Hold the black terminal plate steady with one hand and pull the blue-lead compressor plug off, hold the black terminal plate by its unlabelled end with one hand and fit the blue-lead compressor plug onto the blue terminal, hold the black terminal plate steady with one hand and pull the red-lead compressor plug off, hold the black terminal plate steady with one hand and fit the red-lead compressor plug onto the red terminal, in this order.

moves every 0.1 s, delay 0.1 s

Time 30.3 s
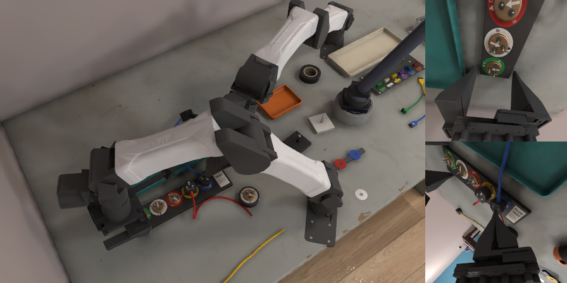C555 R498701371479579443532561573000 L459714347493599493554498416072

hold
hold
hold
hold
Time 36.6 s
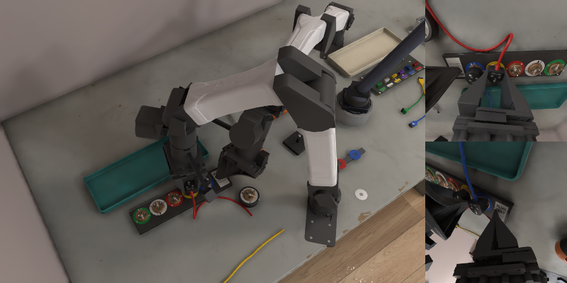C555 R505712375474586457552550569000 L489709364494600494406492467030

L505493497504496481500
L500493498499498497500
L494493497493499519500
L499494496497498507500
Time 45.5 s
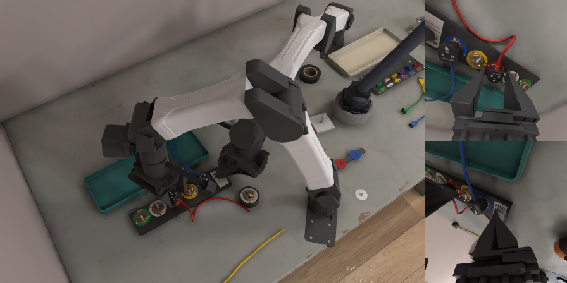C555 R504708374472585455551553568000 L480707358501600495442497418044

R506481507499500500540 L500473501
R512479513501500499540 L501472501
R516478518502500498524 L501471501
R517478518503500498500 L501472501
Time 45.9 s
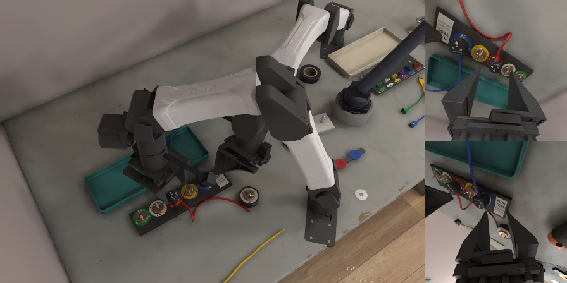C555 R507702377472585455551552568050 L480698359500600495442496418060

R518479519503500498500 L501480501
R518481518503500498500
R512487513502500498500 L500496500
R506493507
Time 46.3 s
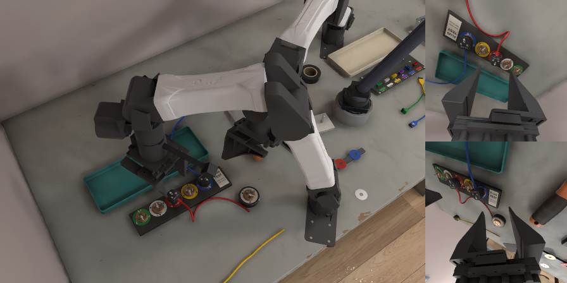C555 R513695384475587458552549570050 L481692359500600495442496418060

hold
hold
hold
hold
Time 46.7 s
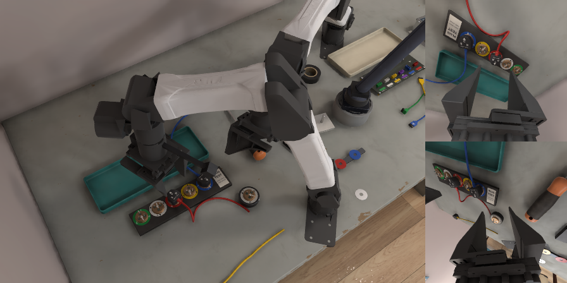C555 R514694385475588458552548570050 L480691359500600495442496418060

hold
hold
hold
hold
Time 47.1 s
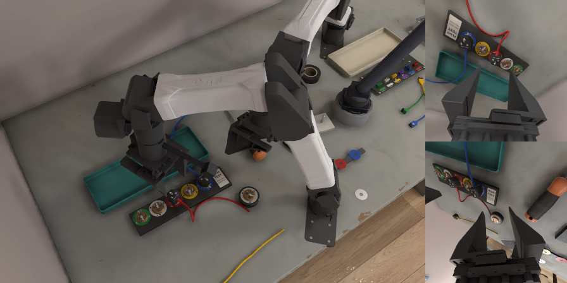C555 R514694385475588458552548570050 L480691359500600495442496418060

hold
hold
hold
hold
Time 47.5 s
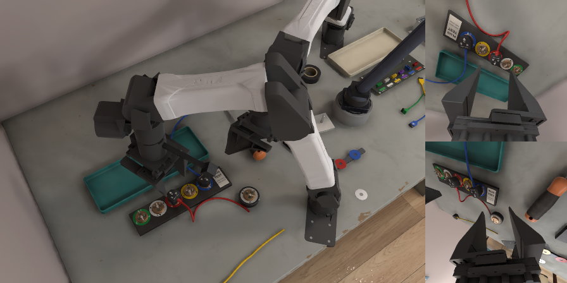C555 R514694385475588458552548570050 L480691359500600495442496418060

done
